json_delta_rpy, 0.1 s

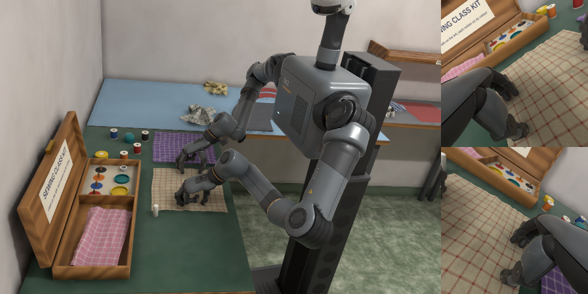R 369 -220 817, 4 13 -99, 98 -21 1, 52, tips 17 15 123, 27 82 125, 6 84 124, -13 40 66. L 408 -30 817, -2 -13 -99, -98 22 -1, 53, tips 17 -14 124, 27 -82 125, 6 -84 124, -13 -41 66. Camera 715 984 1625, -31 -82 -48, -95 29 12

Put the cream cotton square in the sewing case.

{"right": {"grip": 0.31, "thumb": {"thumb_x": 0.3, "thumb_y": -2.5, "thumb_z": 0.9}, "ring": {"ring_x": 0.0, "ring_y": 0.0, "ring_z": -1.1}}, "left": {"grip": 0.30, "index": {"index_x": -0.2, "index_y": 0.3, "index_z": -1.2}}}
